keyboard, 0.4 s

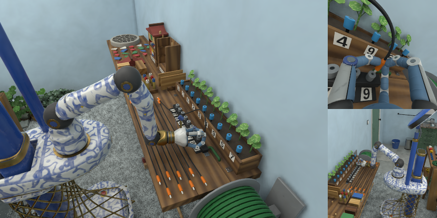R 173 666 655, 100 4 6, 6 -3 -100, 7, tips 0 -12 131, 8 10 132, -4 10 131. Base. Camera 750, -2 61 79, 100 3 0

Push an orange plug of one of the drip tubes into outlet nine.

> f9 i1 x1
